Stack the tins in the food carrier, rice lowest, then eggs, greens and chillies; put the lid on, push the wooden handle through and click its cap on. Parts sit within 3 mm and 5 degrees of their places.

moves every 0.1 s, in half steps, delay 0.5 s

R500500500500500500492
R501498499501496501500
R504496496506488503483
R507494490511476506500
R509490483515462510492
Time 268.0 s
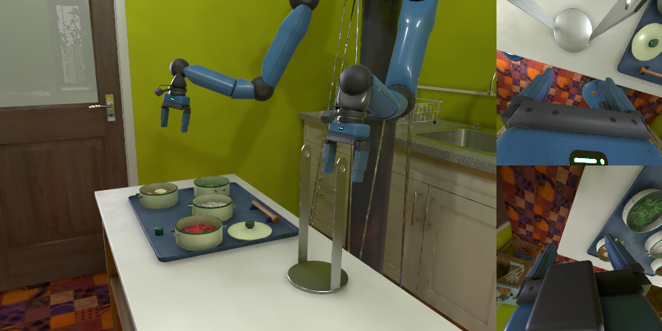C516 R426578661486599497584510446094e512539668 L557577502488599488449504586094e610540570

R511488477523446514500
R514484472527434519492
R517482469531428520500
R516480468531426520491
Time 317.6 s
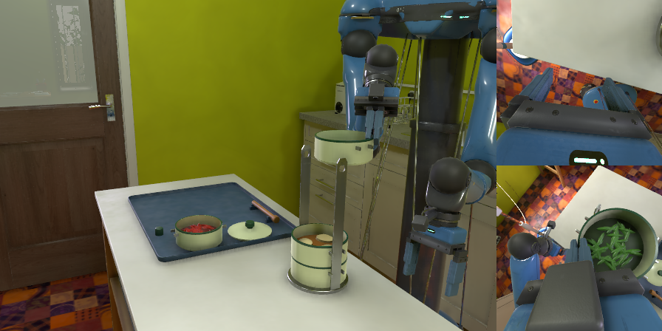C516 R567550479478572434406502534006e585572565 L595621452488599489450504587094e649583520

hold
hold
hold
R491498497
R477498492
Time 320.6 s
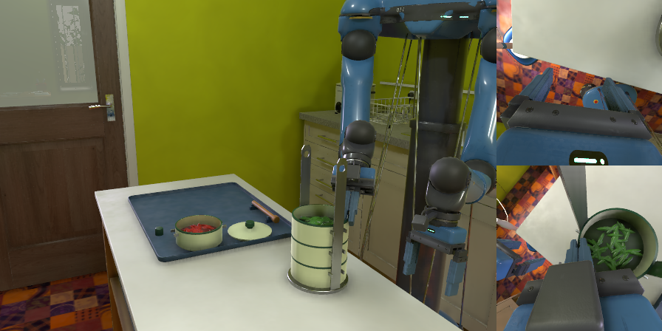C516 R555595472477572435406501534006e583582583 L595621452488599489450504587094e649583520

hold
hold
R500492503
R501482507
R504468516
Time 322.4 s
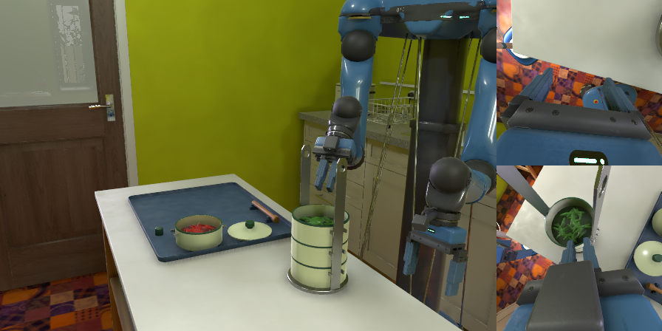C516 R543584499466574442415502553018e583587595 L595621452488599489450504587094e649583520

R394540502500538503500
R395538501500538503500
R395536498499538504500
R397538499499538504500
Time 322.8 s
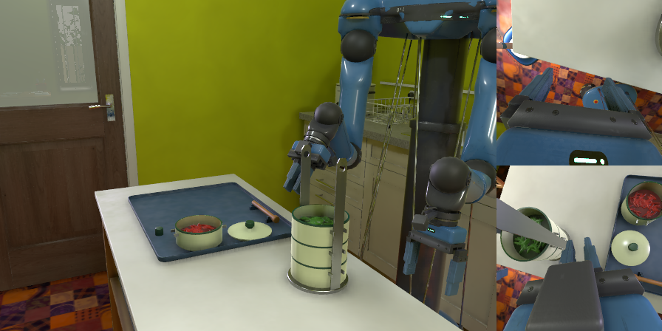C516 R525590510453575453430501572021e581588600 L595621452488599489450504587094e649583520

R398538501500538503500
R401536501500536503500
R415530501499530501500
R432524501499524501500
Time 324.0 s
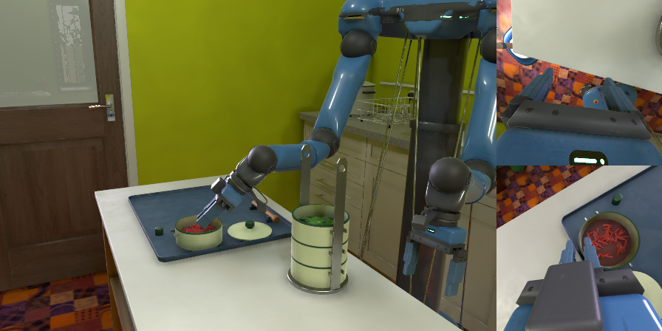C516 R467612511431572495494500600021e557573577 L595621452488599489450504587094e649583520

R487522499
R483532497
R484536499
R489528500
R494518500
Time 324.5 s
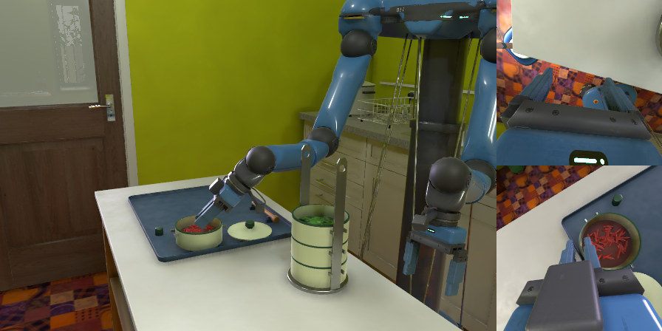C516 R467612511431572496495500600021e557572577 L595621452488599489450504587094e649583520

hold
hold
R500500500500502500479
hold
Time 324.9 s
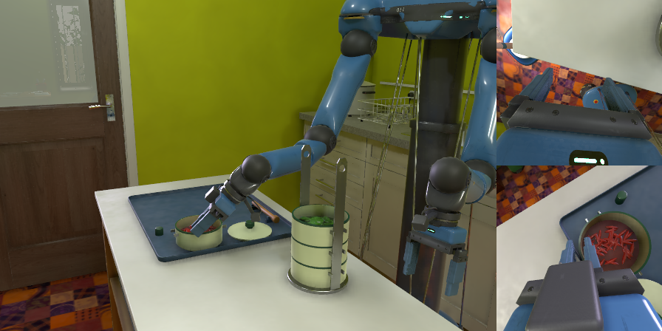C516 R464618511431572496495500600021e554570575 L595621452488599489450504587094e649583520

hold
hold
hold
hold
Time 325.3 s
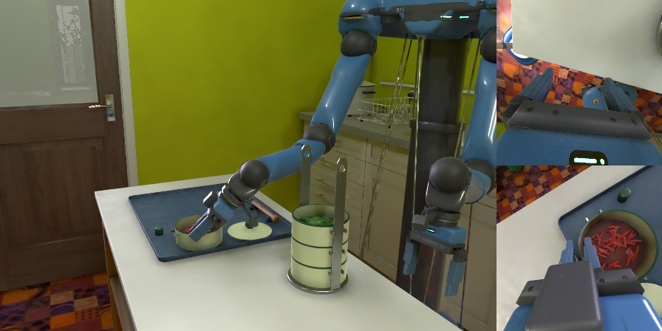C516 R463621511431572496494500600021e554569575 L595621452488599489450504587094e649583520

hold
hold
R501488501
R503476503501498501500
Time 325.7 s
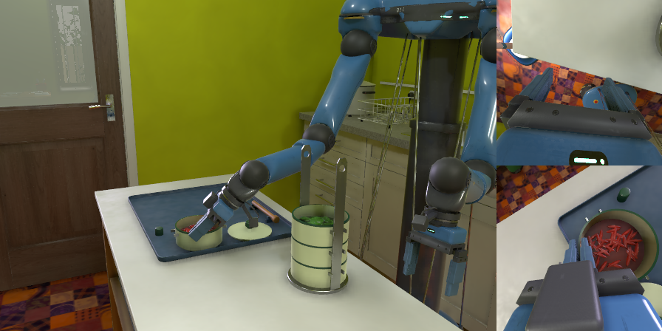C516 R463621511431572497495500600006e554569574 L595621452488599489450504587094e649583520

R511460503501496501500
R523448505501496501500
R538436507500492500500
R555430509501488501500
R569432512501484501500
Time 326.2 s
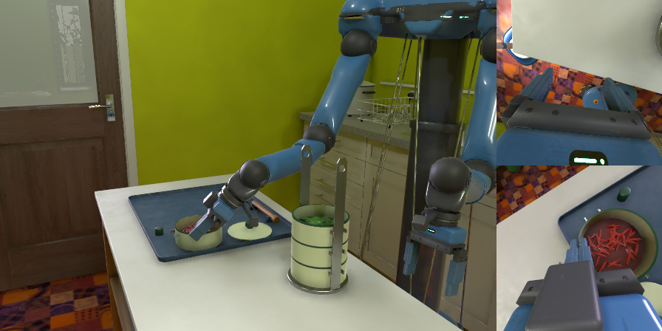C516 R463621511431572496495501600006e554569575 L595621452488599489450504587094e649583520

R579436516503482500500
R585440516503482500500
R585440516500482500500
R585440516500482500500
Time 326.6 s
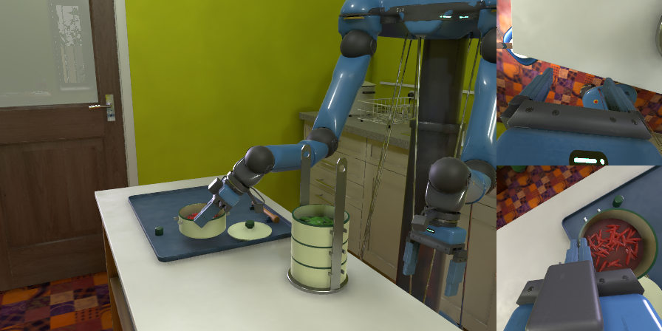C516 R468610512431572493491501600006e558573578 L595621452488599489450504587094e649583520

R586440518501482501500
R589442515501480501500
R589446515501478501500
R591452516500476500500
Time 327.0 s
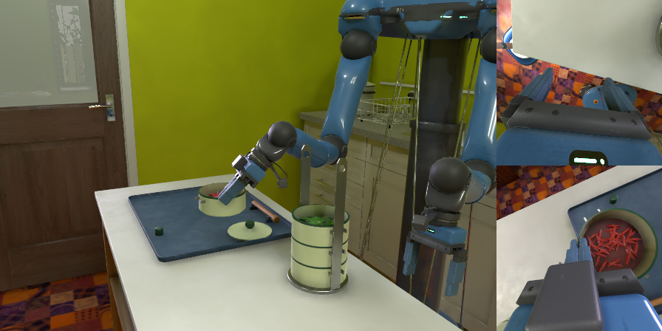C516 R484596515432572485479500598006e567581586 L595621452488599489450504587094e649583520

R595460515500476500500
R599468513501472501500
R602474513503470500500
R603478512501468499500
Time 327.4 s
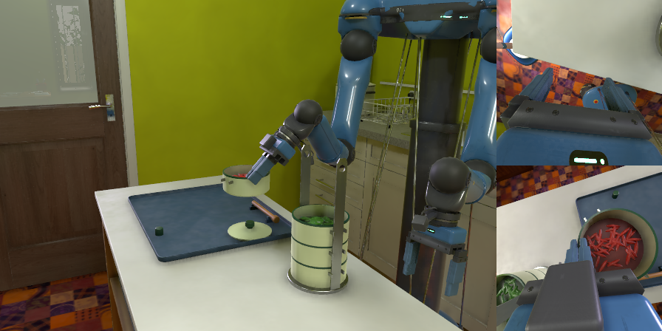C516 R503583519435572475465500594006e575585592 L595621452488599489450504587094e649583520

R600480509500466500500
R595480501501466501500
R585476488501466501500
R575472473500464500500
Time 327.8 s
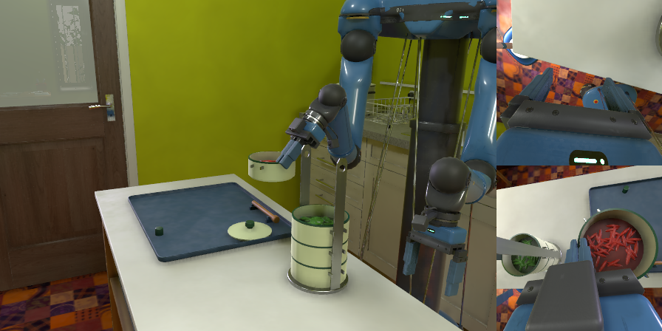C516 R524575522441572463448501585006e581587597 L595621452488599489450504587094e649583520

R565470460500462500500
R558468453500464500500
R553466449500464500500
R553466449501462501500
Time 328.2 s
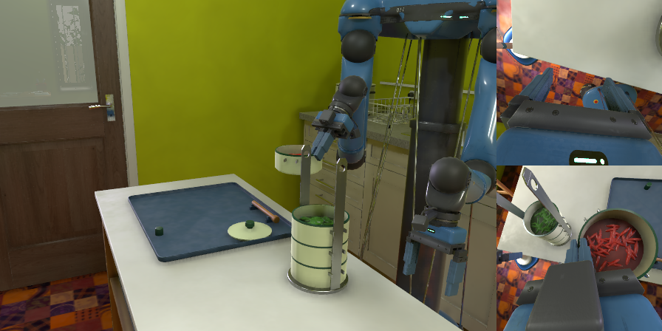C516 R546570524451572450429500570006e587589603 L595621452488599489450504587094e649583520

R549466447500464503500
R539466443499466501500
R526466439500466500500
R509468433500468500500
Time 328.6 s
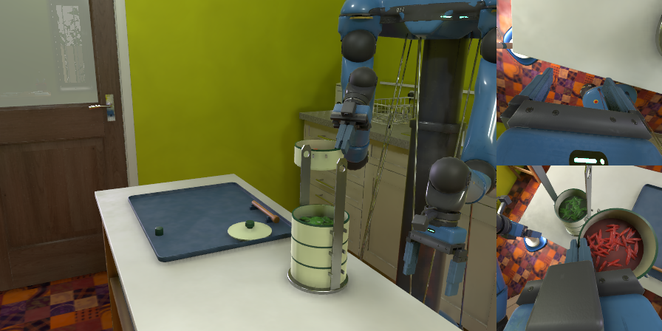C516 R560564517467572439413501549006e587588597 L595621452488599489450504587094e649583520

R494472429499472501500
R483476435499476501500
R477480444499482501500
R480484461499488501500
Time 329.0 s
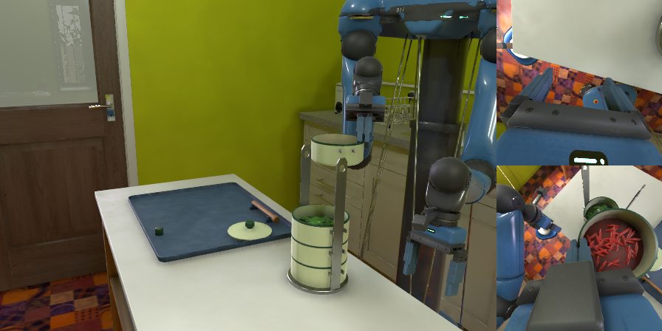C516 R571557505485572432403501523006e586583585 L595621452488599489450504587094e649583520

R487488476499494501500
hold
R499498499
R500498500500500503500
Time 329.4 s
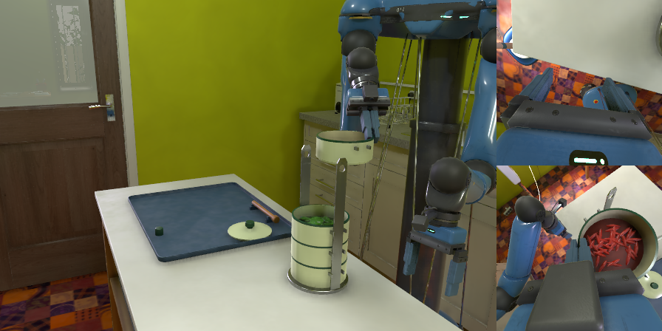C516 R571552490500572431400501501006e580576572 L595621452488599489450504587094e649583520

hold
hold
hold
R490498496
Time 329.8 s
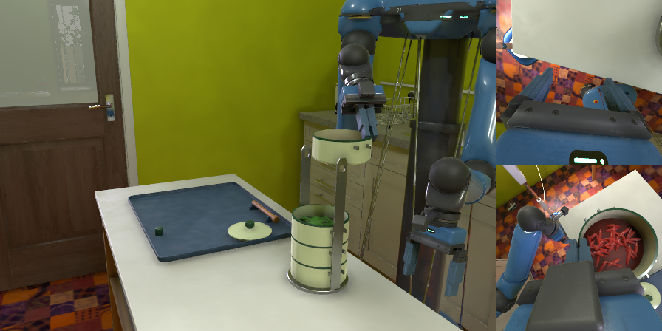C516 R568550483505572431400501494006e577573568 L595621452488599489450504587094e649583520

R479498490
R466498483501502501500
R456500479
R460506480
